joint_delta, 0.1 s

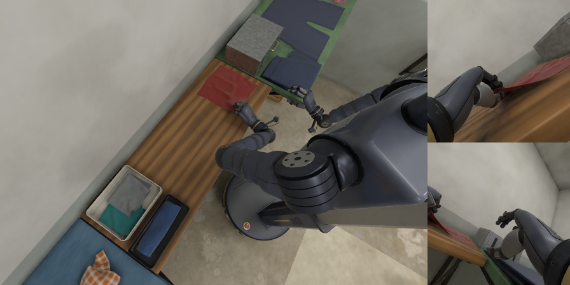R joints 10 58 -84 92 71 81 -28, 383 -253 82, 89 29 -34, 32 11 94, 60, tips 15 9 124, 24 84 125, 7 84 125, -10 40 66, -22 39 60. L joints 34 8 -104 75 -52 -98 117, 485 7 36, 80 14 -59, -58 -11 -81, 0, tips 16 -43 123, 24 -54 125, 6 -52 124, -10 -43 56, -22 -42 51. Torso joints 797. Base. Camera 121 445 876, 29 -25 -92, -54 -84 7

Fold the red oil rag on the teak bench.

R500499500498500501500501t500500500i500499500m500500500r500500500l500500500 L450536529540422506481501t501485494i498508497m500506497r500500500l501501500 T501
